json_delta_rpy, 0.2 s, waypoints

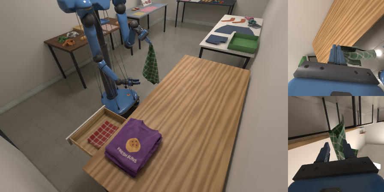R 445 -47 795, 64 74 -22, -76 66 0, 42. L 526 78 1206, 79 -1 -61, -56 -42 -72, 2. Base. Camera 1239 -1086 1798, -42 60 -68, 84 55 -4

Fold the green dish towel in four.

{"right": {"position": {"x": 4.3, "y": -2.3, "z": 9.5}, "rotation": {"roll": 1.0, "pitch": -0.5, "yaw": 1.5}}, "left": {"position": {"x": 3.1, "y": -0.1, "z": 12.5}, "rotation": {"roll": 0.1, "pitch": 0.8, "yaw": 0.1}, "grip": 0.00}, "base": {"forward": 0.2, "left": 0.1, "turn_left": 0.0}}
